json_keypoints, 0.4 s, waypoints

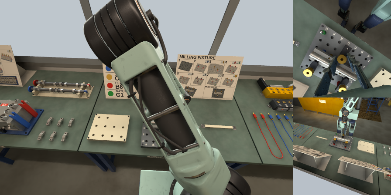R 337 38 106, 1 0 -100, -74 68 0, 40. Base. Camera -4 139 789, 63 4 -77, 6 -100 0
{"arm": {"points": [335.9, 37.7, 225.8, 358.8, 17.6, 106.0, 314.7, 58.1, 105.7]}, "base": [0.0, 0.0, 0.000]}

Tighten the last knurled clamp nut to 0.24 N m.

{"arm": {"points": [336.8, 36.8, 225.8, 365.8, 27.5, 105.9, 309.2, 47.0, 105.6]}, "base": [0.1, 0.0, 0.000]}
